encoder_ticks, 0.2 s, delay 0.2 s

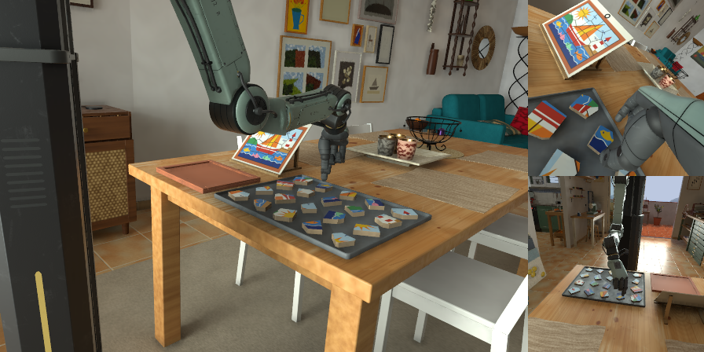R joints -25 19 78 17 -65 -30, 598 320 64, 0 -1 -100, 62 78 0, 40, tips 20 15 149, 20 97 150, 7 52 90, -13 48 80. Torso joints 698. Base. Camera -23 -691 371, 36 89 -27, 93 -36 5
1768,2267,2935,2246,1310,1709,40,20,15,149,20,97,150,7,52,90,-13,48,80,698,0,0,2048

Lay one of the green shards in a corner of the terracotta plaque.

1770,2271,2926,2250,1314,1700,40,19,14,149,20,97,150,7,52,89,-13,48,80,698,0,0,2048
